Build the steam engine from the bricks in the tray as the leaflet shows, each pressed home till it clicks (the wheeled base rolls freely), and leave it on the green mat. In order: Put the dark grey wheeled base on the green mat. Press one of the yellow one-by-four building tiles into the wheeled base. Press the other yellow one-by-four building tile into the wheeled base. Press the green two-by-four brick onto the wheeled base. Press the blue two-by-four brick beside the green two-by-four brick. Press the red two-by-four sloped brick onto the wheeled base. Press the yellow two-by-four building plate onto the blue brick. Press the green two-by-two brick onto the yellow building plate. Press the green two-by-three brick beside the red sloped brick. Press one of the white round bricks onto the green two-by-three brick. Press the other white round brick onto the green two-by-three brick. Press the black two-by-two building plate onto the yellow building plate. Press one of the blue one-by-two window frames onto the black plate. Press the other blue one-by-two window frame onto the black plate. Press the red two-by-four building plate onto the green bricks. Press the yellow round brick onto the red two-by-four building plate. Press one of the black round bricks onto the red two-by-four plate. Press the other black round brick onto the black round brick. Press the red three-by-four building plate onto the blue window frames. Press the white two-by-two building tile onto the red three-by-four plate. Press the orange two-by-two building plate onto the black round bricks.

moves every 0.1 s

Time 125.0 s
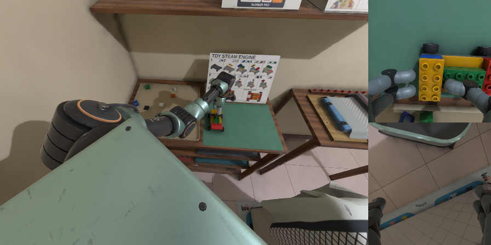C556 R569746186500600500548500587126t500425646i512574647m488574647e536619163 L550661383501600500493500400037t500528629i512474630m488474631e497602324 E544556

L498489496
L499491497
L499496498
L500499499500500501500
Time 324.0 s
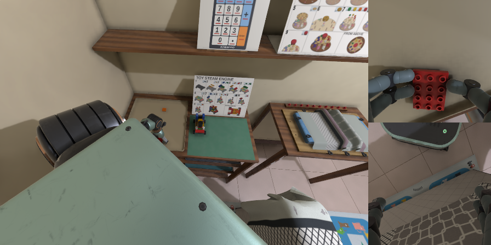C556 R570745186500600500548500587126t500425646i512574647m488574647e536619163 L459712362500600500582500442041t500530629i512472631m488472630e425614303 E544556

L503461501500507500500t500496499i500504499m500504499
L507450503500511500500
L516447506499514500500t500494498i500505499m500505499
L524450510499516500500
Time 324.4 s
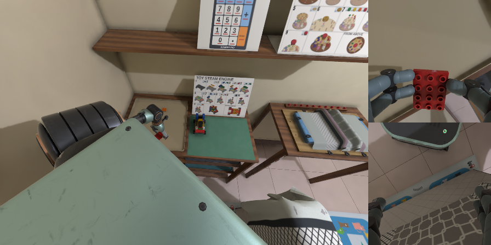C556 R570745186501600500548500587126t500425646i512574647m488574647e537619163 L464693364500600500571500430041t500530630i512473631m488473631e416606306 E544556

L536460516500518500500t500493497i500506498m500506498
L545472520500519500500
L551486522499519500500t500491497i500507498m500507498
L554494524500520500500
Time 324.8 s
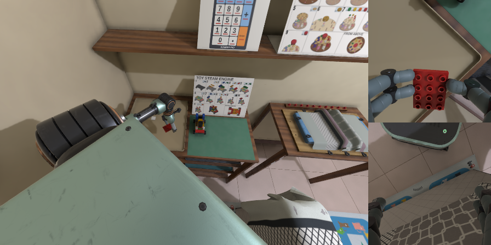C556 R570745186500600500548500587126t500425646i512574647m488574647e536619163 L482683372501600500550499413041t500530630i512473631m488473631e427611312 E544556

L554499523500519500500
L555499523500518500500
L552498522500515501500i500508497m500508497
L546498520501512501500
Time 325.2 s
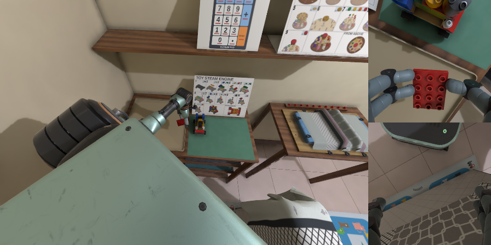C556 R570746186500600500548500587126t500425646i512574647m488574647e536619163 L503683382500600499528499404040t500530630i512473631m488473631e454616317 E544556

L536498516501508500500
L526499511501506499500
L513499505
hold
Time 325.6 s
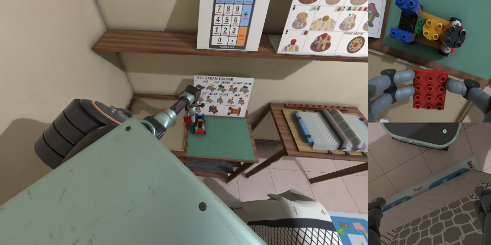C556 R569746186500600500548500587126t500425646i512574647m488574647e536619163 L512683386500600500521500402040t500530630i512473631m488473631e467614321 E544556

hold
L499499499
hold
hold
B500504495
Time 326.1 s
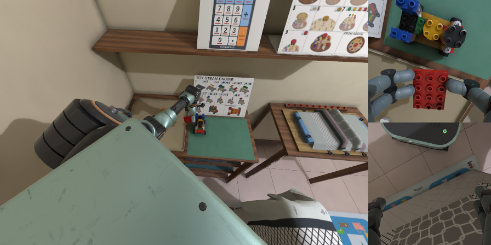C556 R570746186500600500548500587126t500425646i512574647m488574647e536619163 L513683386501600500521500402041t500530630i512473631m488473631e467614321 E544556

B500515482
B500530464
B500543448
B501551438
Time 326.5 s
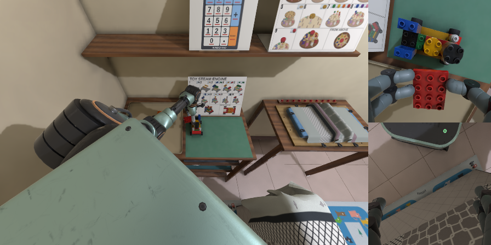C556 R568746187500600500548500588126t500425646i512574647m488574647e534619165 L511683387500600500521500402040t500530630i512473631m488473631e465614323 E544556

B501552437
B501547443
B500537455
B500522472
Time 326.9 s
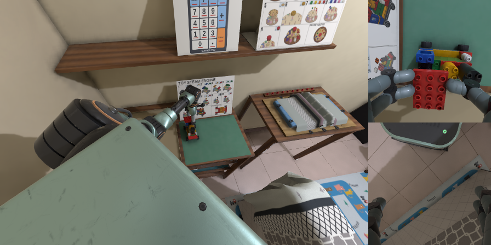C556 R571745185501600499549500587126t500425646i512574647m488574647e538619161 L514683385501600500521499402040t500530630i512473631m488473631e470614319 E544556

hold
hold
hold
hold
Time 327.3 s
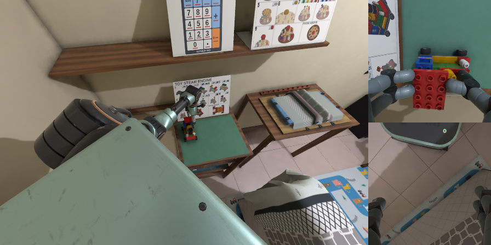C556 R569746186500600500548500587126t500425646i512574647m488574647e536619163 L513683386500600500521500402040t500530630i512473631m488473631e467614321 E544556

hold
hold
hold
hold
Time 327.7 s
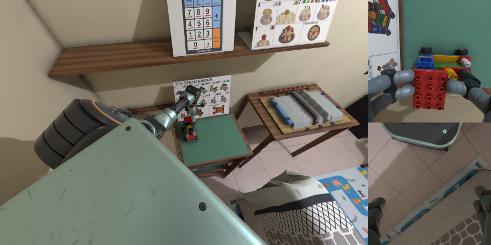C556 R570745186500600500548500587126t500425646i512574647m488574647e537619162 L513683386501600500521500402041t500530630i512473631m488473631e468614320 E544556

hold
L499505498502500501500
L498512498503500501500
L498515498
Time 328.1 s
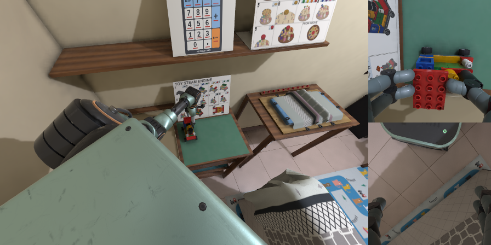C556 R569746186500600500548500587126t500425646i512574647m488574647e536619163 L512685386500600501521502402041t500530630i512473631m488473631e467615320 E544556

L499512500502500500500
L499506500
hold
hold
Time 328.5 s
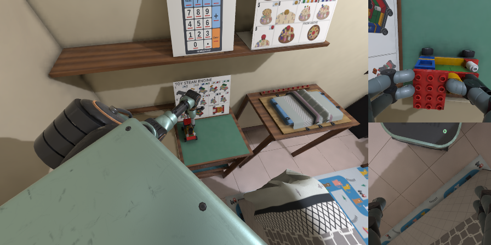C556 R569746186500600500548500587126t500425646i512574647m488574647e536619163 L512689386500600504521504402041t500530630i512473631m488473631e468615319 E544556

hold
hold
hold
L499500499
hold
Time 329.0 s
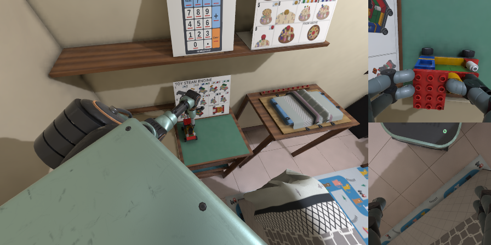C556 R570746186500600500548500587126t500425646i512574647m488574647e536619163 L512689386500600504521504402041t500530630i512473631m488473631e468615319 E544556

hold
hold
L499501500499500500500
L499502501
L499503501
